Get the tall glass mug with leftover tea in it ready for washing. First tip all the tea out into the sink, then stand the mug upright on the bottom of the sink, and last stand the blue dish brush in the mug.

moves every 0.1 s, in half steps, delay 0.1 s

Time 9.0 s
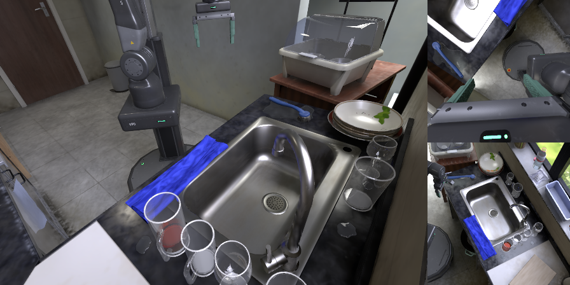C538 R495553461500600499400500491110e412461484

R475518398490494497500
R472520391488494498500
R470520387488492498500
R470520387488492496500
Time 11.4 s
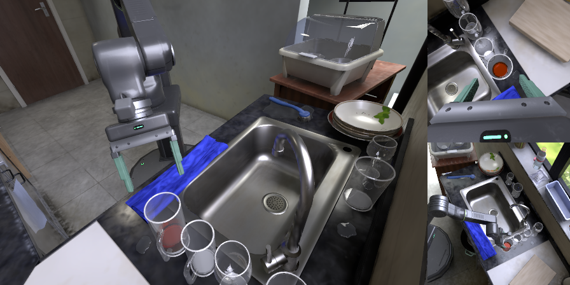C538 R463584328517590461408500462092e439479429

R500516496
R500506500
hold
hold
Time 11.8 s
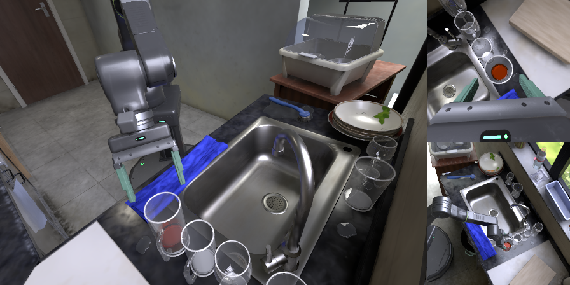C538 R464588327517590460408500462092e440482425

hold
hold
hold
R497496503
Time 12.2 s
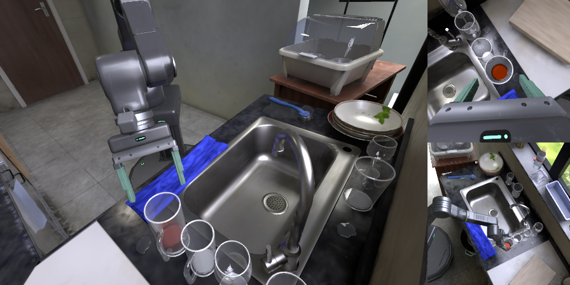C538 R464588327517590460408500462092e440482425

hold
hold
hold
R501506497
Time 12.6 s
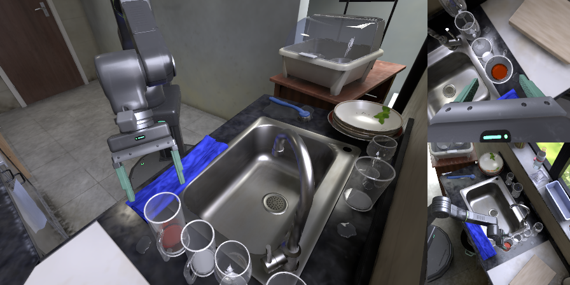C538 R464587327517590460408500462092e440482426

R502516493
R505532485
R507546480
R508554477
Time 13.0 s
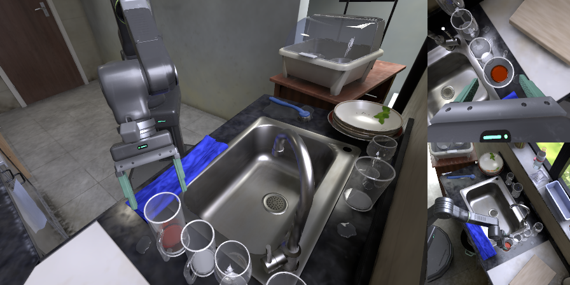C538 R465593325517590460408500462092e441484423

R508554476
R509546479
R507538484
R504524490
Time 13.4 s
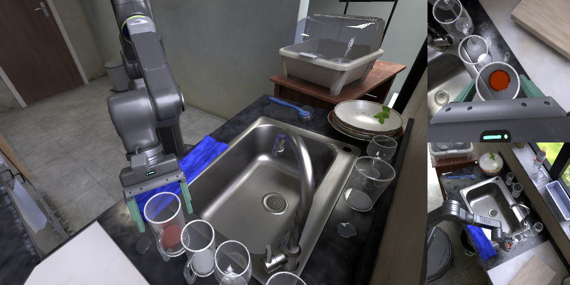C538 R467604319517590460408500462092e444492415

R502516495
hold
hold
R498498501500498500460
